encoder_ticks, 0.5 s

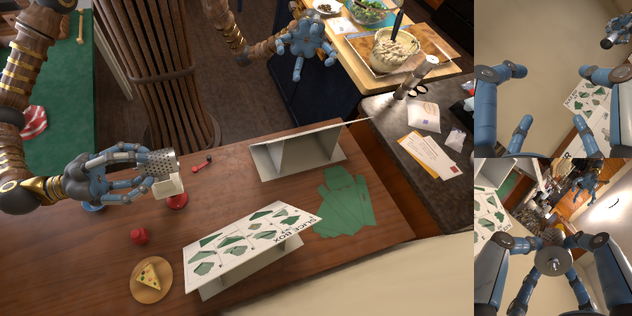R joints 50 59 -69 91 138 -61 -69, 727 -64 402, 0 100 0, 0 0 100, 59, tips 0 -39 179, 40 0 179, 0 40 179, -39 0 179. L joints -70 -23 124 132 106 -65 54, 516 456 461, 84 -51 19, -53 -85 4, 125, tips 0 73 179, 72 0 179, 0 -72 179, -72 0 179. Torso joints 353. Base. Camera 1028 69 927, -44 16 -88, 29 96 3
2613,2722,1260,3082,3613,1350,1262,59,0,-39,179,40,0,179,0,40,179,-39,0,179,1249,1787,3463,3551,3256,1314,2665,125,0,73,179,72,0,179,0,-72,179,-72,0,179,353,0,0,2048

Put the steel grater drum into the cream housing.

2612,2722,1261,3081,3614,1349,1261,44,0,-27,174,19,0,171,1,21,171,-20,0,172,1249,1786,3463,3551,3256,1314,2665,125,0,73,179,72,0,179,0,-72,179,-72,0,179,353,-24,-15,2048
